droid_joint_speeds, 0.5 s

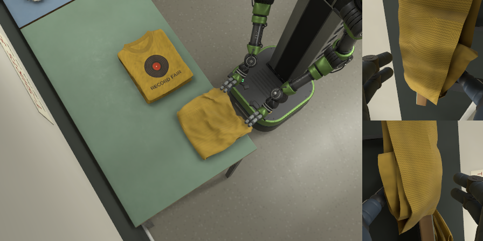R joints -43 -8 63 -88 -26 105, 484 -10 787, 97 20 14, -14 -3 99, 82, tips 0 -51 146, 12 49 147, -12 47 146. L joints -11 -15 69 -102 -15 111, 501 207 789, 98 10 14, 14 2 -99, 81, tips 0 49 146, 12 -49 147, -12 -49 147. Torso joints 689. Base. Camera 1084 471 2715, -17 -24 -96, -80 60 -1

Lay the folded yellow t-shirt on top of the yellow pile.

[0.01, -0.04, 0.10, 0.12, 0.00, -0.14, 0.48, 0.000, 0.014, 0.000, 0.000, -0.016, 0.000, 0.000, -0.015, 0.000, 0.00, -0.03, 0.09, 0.23, 0.01, -0.23, 0.50, 0.000, -0.015, 0.000, 0.000, 0.015, 0.000, 0.000, 0.014, 0.000, 0.000, 0.000, 0.000, 0.000]
